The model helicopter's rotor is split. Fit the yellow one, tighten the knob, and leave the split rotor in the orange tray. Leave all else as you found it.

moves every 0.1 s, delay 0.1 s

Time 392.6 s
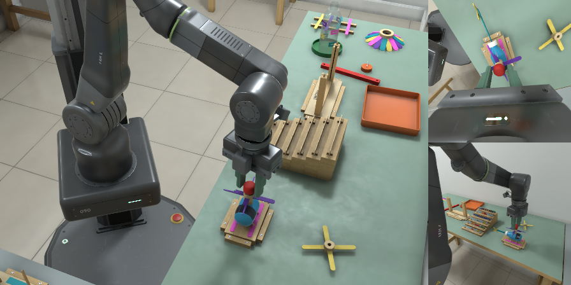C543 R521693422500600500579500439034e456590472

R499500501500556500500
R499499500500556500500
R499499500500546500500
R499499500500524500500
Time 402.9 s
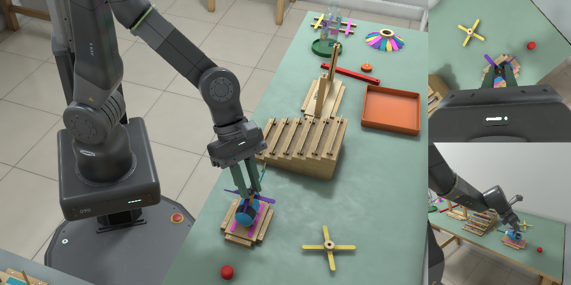C543 R522695421529585456417500445021e443587481

R499496500
R499489500500500500495
R499481500
R500476500
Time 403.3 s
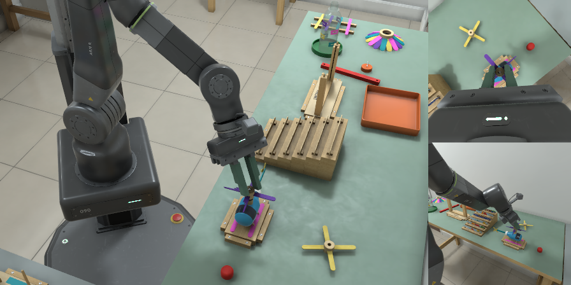C543 R522693421529585456417500444021e442587481

R506475505500497500500
R516475515500494500500
R527479524500492500500
R536487531501490501500
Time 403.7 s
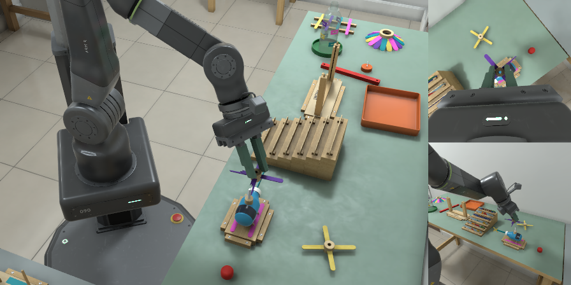C543 R525683424531585457419500441021e436586484

R540494535501490501500
R541498537501491500500
R541500537501491500500
R541501536501491500500
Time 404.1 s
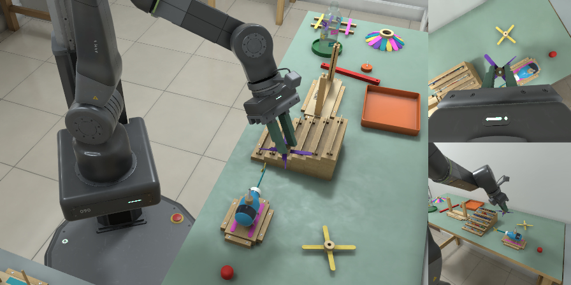C543 R543679440536586463429499429021e443587484

R541502536501491500500
R540502536500491500500
R540501536500491500500
R540501537501491500500
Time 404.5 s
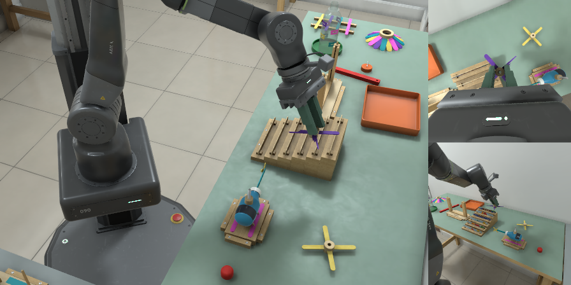C543 R561680456540586468439498421021e455589486

R540501537501491500500
R540501536501491500500
R541501536501491500500
R540502536501492500500
